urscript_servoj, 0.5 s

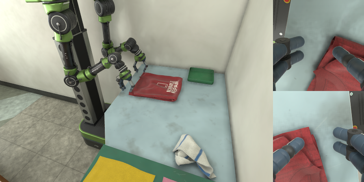R joints -21 -15 135 -19 -84 -154, 389 -143 41, 0 0 -100, -99 17 0, 41, tips 0 -29 145, 12 29 146, -12 28 147. L joints -23 -15 134 -23 -86 -148, 385 138 41, 0 0 -100, 97 25 0, 40, tips 0 29 146, 12 -28 146, -12 -28 146. Torso joints 558. Base. Camera 812 -915 676, -33 73 -60, 93 37 -6
servoj([-0.3650, -0.2614, 2.3492, -0.3402, -1.4709, -2.6802]) # right
rq_move(173) # right
set_thumb([0.000, -0.029, 0.145]) # right
set_index([0.012, 0.029, 0.146]) # right
set_middle([-0.012, 0.028, 0.147]) # right
servoj([-0.3999, -0.2577, 2.3472, -0.3994, -1.5077, -2.5875]) # left
rq_move(174) # left
set_thumb([0.000, 0.029, 0.146]) # left
set_index([0.012, -0.028, 0.146]) # left
set_middle([-0.012, -0.028, 0.146]) # left
set_torso([0.558])
set_base([0.000, 0.000, 0.0000])

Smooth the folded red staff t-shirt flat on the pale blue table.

servoj([-0.3695, -0.2904, 2.3141, -0.3442, -1.4116, -2.6536]) # right
set_thumb([0.000, -0.030, 0.145]) # right
set_index([0.012, 0.029, 0.147]) # right
servoj([-0.4086, -0.2867, 2.3126, -0.4046, -1.4519, -2.5549]) # left
